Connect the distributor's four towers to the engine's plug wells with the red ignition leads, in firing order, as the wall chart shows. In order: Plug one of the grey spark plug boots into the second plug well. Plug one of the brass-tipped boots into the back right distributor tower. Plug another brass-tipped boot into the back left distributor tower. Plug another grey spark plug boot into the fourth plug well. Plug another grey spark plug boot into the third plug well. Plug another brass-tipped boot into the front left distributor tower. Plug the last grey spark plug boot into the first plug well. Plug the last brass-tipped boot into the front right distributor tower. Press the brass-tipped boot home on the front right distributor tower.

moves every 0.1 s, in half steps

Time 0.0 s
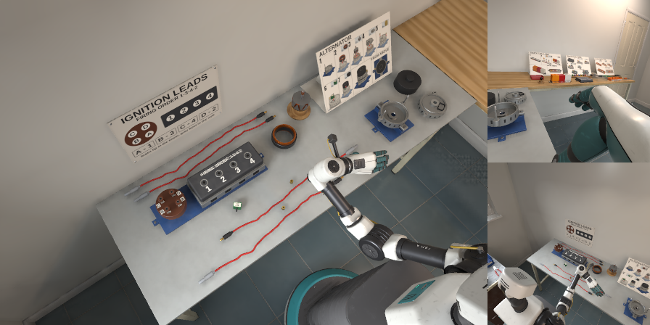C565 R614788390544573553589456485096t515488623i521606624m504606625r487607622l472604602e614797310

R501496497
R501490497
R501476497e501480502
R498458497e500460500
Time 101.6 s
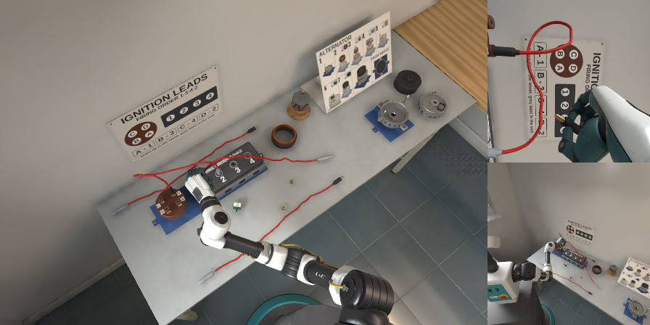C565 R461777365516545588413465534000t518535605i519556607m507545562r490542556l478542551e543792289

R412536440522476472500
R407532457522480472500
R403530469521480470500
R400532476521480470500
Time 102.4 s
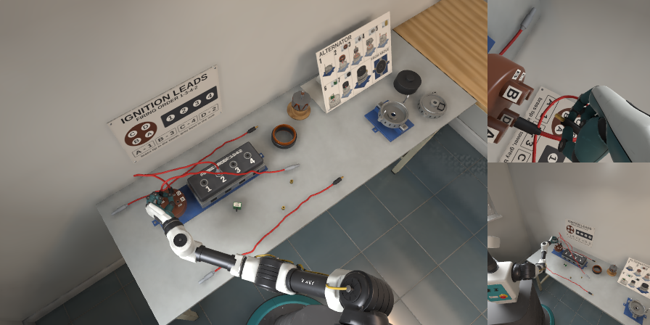C565 R424791354504514599400496504000t518535605i519556607m507545562r490542556l478542551e522781282

R472550523500492493500
R490532518498494497500
R500512507
hold
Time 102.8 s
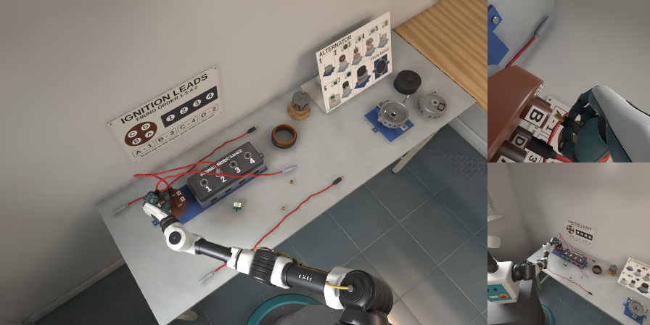C565 R420798358500514599400500500001t518535605i519557607m507545562r490542556l478542551e518777286

R502496496
hold
hold
hold
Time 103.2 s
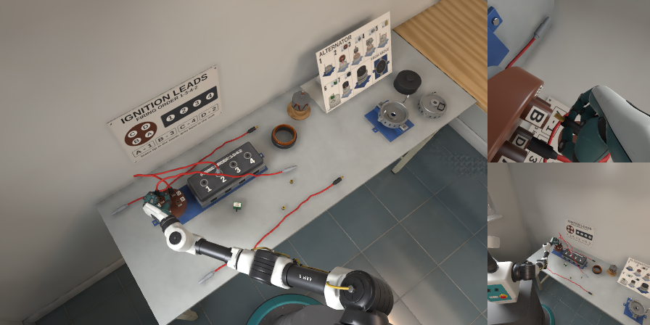C565 R420798358500514599400500500002t518534606i519558608m507545562r490542556l478542551e518777286

hold
Ri504482488r500501500
hold
hold
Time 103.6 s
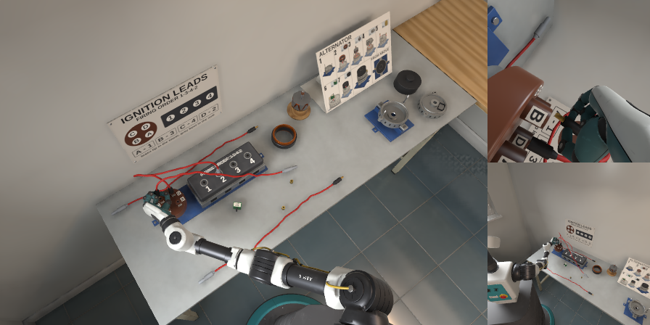C565 R420798358500514599400500500003t518534606i518558608m507545562r490543556l478542551e518777286

hold
hold
hold
hold
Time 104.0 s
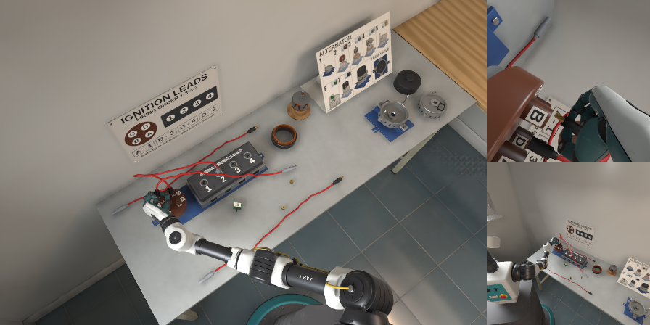C565 R420798358500514599400500500003t518534606i518558608m507545562r490543556l478542551e518777286

hold
hold
hold
hold
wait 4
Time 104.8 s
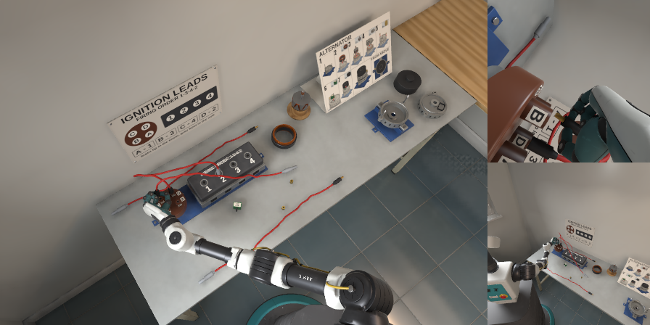C565 R420798358500514599400500500003t518534606i518558608m507545562r490543556l478542550e518777286

hold
hold
hold
hold
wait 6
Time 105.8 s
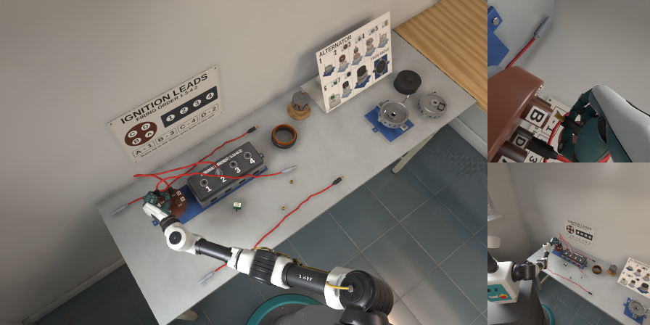C565 R420798358500514599400500500003t518534606i518558608m507545562r490543556l478542550e518777286

hold
hold
hold
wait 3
Rt501516492i504481487
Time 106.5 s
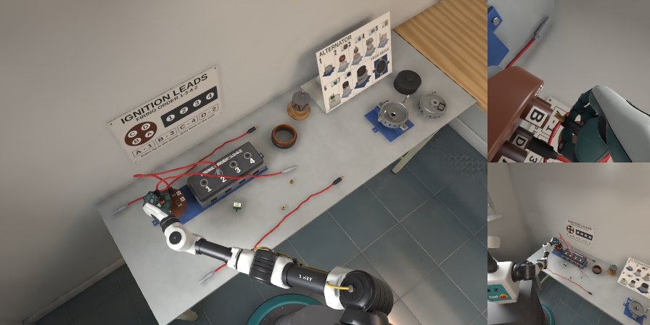C565 R420798358500514599400500500003t518534606i518558608m507545562r490543556l478542550e518777286

hold
hold
hold
hold
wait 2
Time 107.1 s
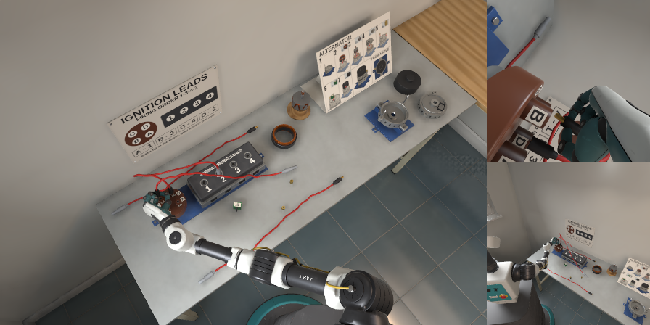C565 R420798358500514599400500500003t518533606i519558608m507545562r490543556l478542550e518777286

hold
hold
hold
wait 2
R504502495
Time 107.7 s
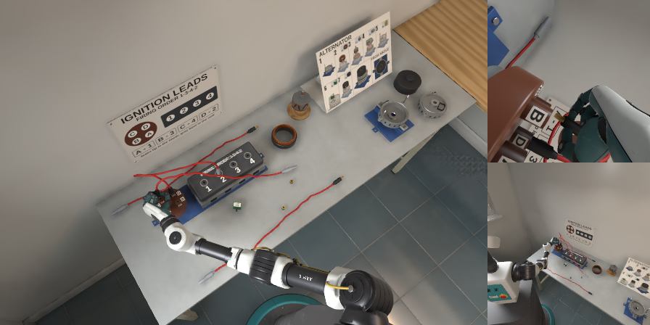C565 R420798358500514599400500500003t518533606i519558608m507545562r490543556l478542550e518777286

R507506496
R507510496
R503508498
R501508497
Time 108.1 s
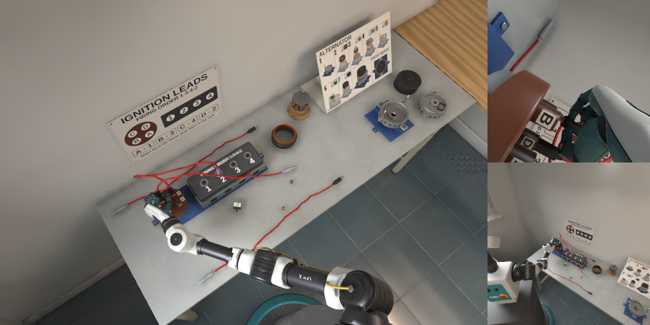C565 R421801358500514599400500500003t518533606i519558608m507545562r490543556l478542550e519777286

R501504497
hold
R503498498
R506498498
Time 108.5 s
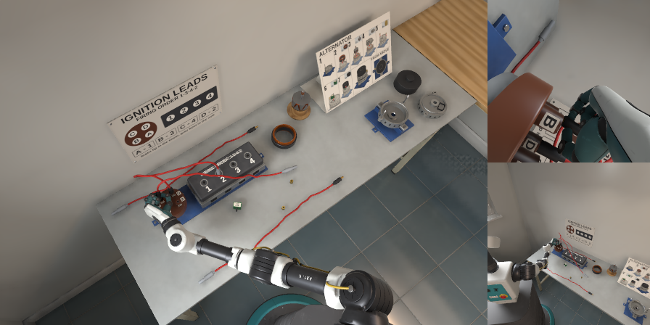C565 R421802358500514599400500500003t518533606i519558608m507545562r490543556l478542550e518776286

R509496499
R503496501
R497496502
R495496496
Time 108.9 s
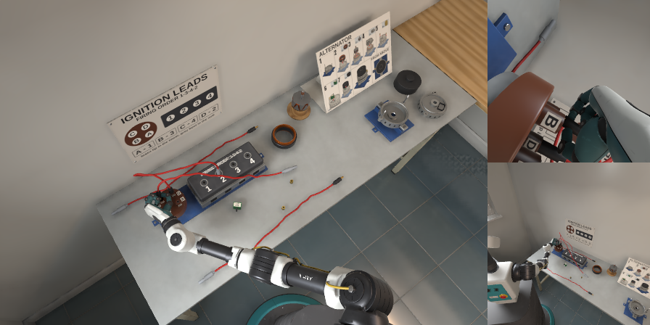C565 R421802358500514599400500500003t518533606i519558608m507545562r490543556l478542550e518776286

R501496490
R504498491
R506498498
R503498498
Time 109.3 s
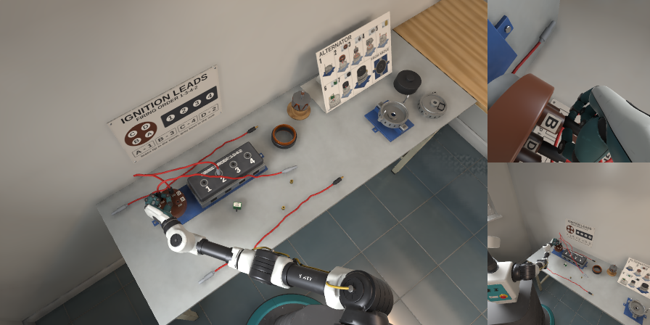C565 R421802358500514599400500500003t518533606i519558608m507545562r490543556l478542550e518777286

R502498496
R500500493
R499500491
hold
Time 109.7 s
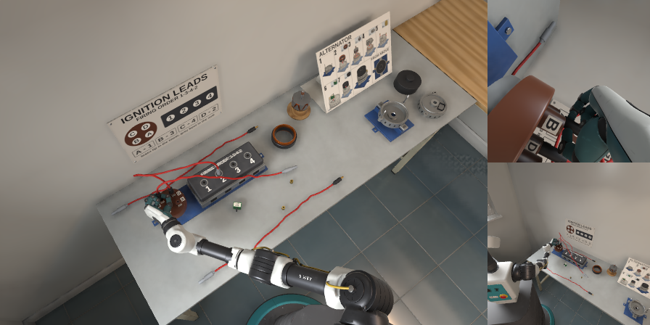C565 R421803357500514599400500500003t518533606i519558608m507545562r490543556l478542550e518776286

hold
hold
hold
R503496498488500500500t501518491i504480485
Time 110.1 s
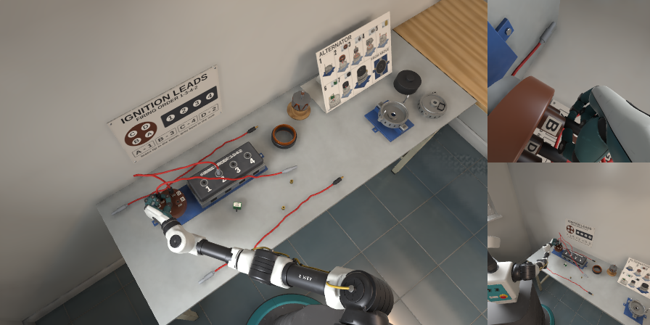C565 R421803357500514599400500500003t518533606i519558608m507545562r490543556l478542550e518776286

R503496498476500499500t502519490
R503496498468500499500i505479484
R502500496471500499500
R502510496481500500500
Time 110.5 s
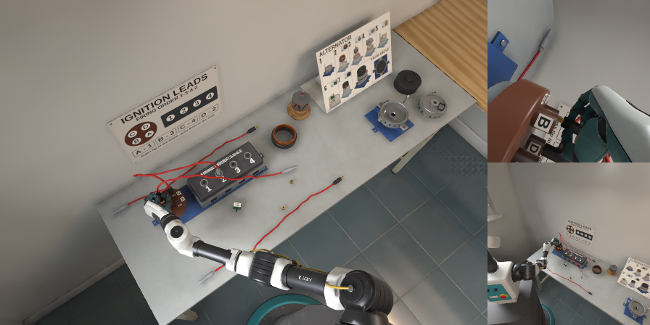C565 R421804357500532595400500500003t517533606i518558608m507545562r490543556l478542550e518777284

R501522494
R503532493
R504540495
R505546497t505520489i505480487
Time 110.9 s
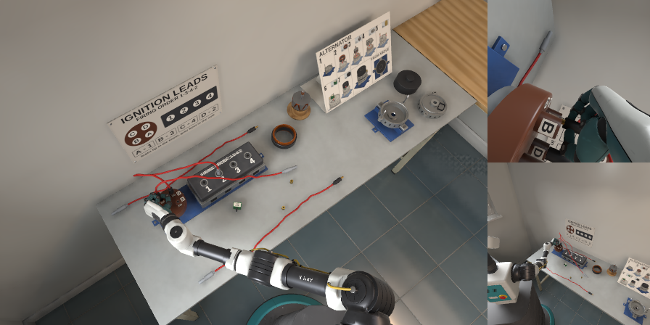C565 R420806357500533594400498501002t514534605i518558608m507545562r490543556l478542550e516775285

R506552498
R507552496
R506548494
hold
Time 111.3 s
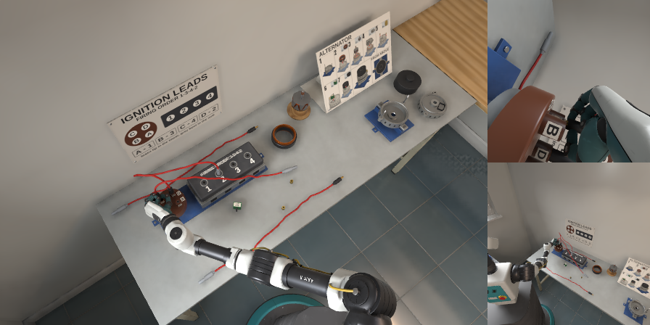C565 R420807357500533594400497501002t510535604i518558608m507545562r490543556l478542550e515774286

R505542497
R505530497
R505516497
R505504497498500494500
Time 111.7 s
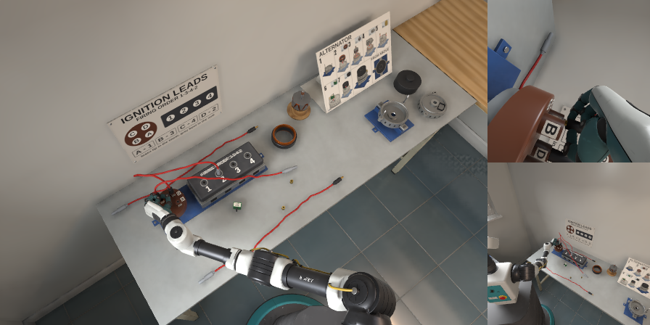C565 R420806357500535594400498500002t511535605i518558608m507545562r490543556l478542550e516774285

R505496497
R505494497
hold
hold
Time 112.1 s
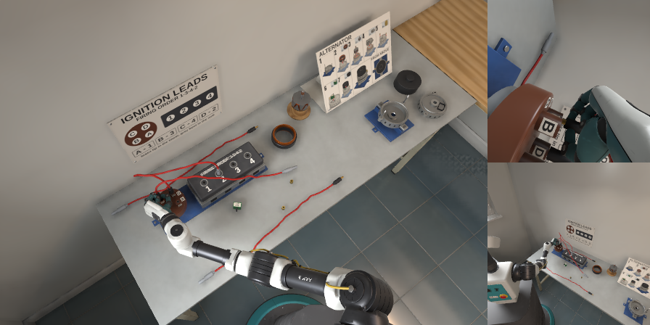C565 R420806357500535594400500500002t514534605i518558609m507545562r490543556l478542550e517776284

hold
R504508495t506519490
R504518495
R502528496
